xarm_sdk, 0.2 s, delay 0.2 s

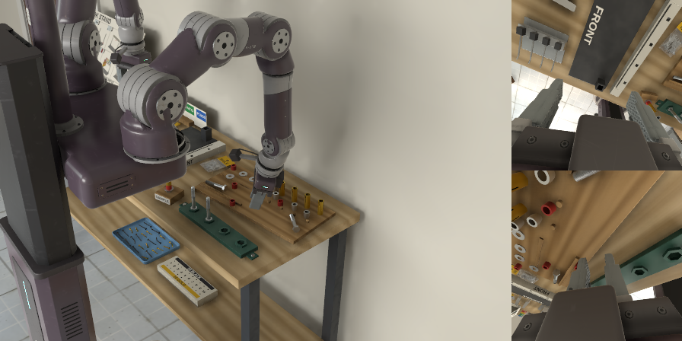R 394 -68 825, -3 36 -93, -62 -74 -26, 25. L 319 422 982, 0 0 -100, 34 -94 0, 94. Base. Camera -435 -1180 1749, 51 69 -52, 80 -60 0
right.set_servo_cartesian([394.1, -68.2, 824.8, -164.5, 14.1, -36.4])
right.set_gripper_position(222)
left.set_servo_cartesian([318.5, 422.4, 982.3, 179.9, 0.1, 19.6])
left.set_gripper_position(850)
base.move(0.0, 0.0, 0.0)

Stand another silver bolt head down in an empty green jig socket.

right.set_servo_cartesian([412.5, -86.5, 821.1, -173.7, 2.7, -49.2])
left.set_servo_cartesian([318.5, 422.5, 982.3, 179.8, 0.1, 19.6])
base.move(-0.2, 0.2, 0.0)
